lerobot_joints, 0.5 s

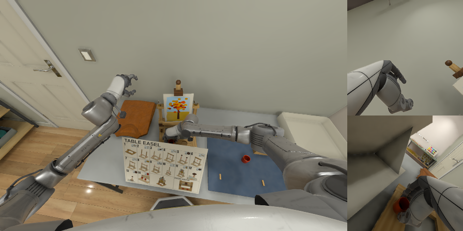R joints 39 33 -73 92 65 -39 -27, 523 -32 45, 0 2 -100, 10 100 2, 31, tips 14 25 134, 26 73 136, 7 71 135, -11 47 61. L joints 19 39 -35 116 -17 -26 59, 663 131 418, 71 -38 -59, -54 26 -80, 28, tips 14 -20 134, 16 -82 135, 7 -47 80, -11 -44 71. Torso joints 883. Base. Camera 130 -7 825, 62 -7 -78, -11 -99 0
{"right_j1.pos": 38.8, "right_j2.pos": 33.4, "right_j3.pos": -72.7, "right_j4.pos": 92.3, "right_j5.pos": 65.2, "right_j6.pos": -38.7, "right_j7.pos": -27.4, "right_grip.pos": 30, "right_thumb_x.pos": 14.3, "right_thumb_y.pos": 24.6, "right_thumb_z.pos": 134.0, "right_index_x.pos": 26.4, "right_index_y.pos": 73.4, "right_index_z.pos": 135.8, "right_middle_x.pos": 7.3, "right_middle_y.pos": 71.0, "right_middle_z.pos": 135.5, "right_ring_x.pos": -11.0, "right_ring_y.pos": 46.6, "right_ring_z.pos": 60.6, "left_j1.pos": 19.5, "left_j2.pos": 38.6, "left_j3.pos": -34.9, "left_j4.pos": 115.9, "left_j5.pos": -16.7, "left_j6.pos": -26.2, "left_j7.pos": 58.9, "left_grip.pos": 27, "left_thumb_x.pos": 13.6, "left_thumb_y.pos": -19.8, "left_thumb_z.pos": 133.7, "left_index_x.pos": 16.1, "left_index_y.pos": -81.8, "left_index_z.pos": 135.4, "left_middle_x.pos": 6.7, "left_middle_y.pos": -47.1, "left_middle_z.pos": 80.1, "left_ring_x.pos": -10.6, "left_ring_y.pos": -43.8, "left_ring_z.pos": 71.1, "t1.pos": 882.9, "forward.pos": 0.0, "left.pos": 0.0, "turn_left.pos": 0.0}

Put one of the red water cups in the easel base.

{"right_j1.pos": 39.0, "right_j2.pos": 34.0, "right_j3.pos": -72.5, "right_j4.pos": 93.5, "right_j5.pos": 64.8, "right_j6.pos": -39.3, "right_j7.pos": -26.5, "right_grip.pos": 34, "right_thumb_x.pos": 14.3, "right_thumb_y.pos": 23.4, "right_thumb_z.pos": 134.0, "right_index_x.pos": 26.6, "right_index_y.pos": 76.5, "right_index_z.pos": 136.0, "right_middle_x.pos": 7.3, "right_middle_y.pos": 73.1, "right_middle_z.pos": 135.5, "right_ring_x.pos": -11.0, "right_ring_y.pos": 46.7, "right_ring_z.pos": 60.6, "left_j1.pos": 19.5, "left_j2.pos": 38.6, "left_j3.pos": -34.9, "left_j4.pos": 115.9, "left_j5.pos": -16.7, "left_j6.pos": -26.3, "left_j7.pos": 58.9, "left_grip.pos": 27, "left_thumb_x.pos": 13.3, "left_thumb_y.pos": -19.0, "left_thumb_z.pos": 133.7, "left_index_x.pos": 15.7, "left_index_y.pos": -82.2, "left_index_z.pos": 135.1, "left_middle_x.pos": 6.7, "left_middle_y.pos": -47.3, "left_middle_z.pos": 79.6, "left_ring_x.pos": -10.6, "left_ring_y.pos": -43.8, "left_ring_z.pos": 71.2, "t1.pos": 882.9, "forward.pos": 0.0, "left.pos": -0.1, "turn_left.pos": 0.0}
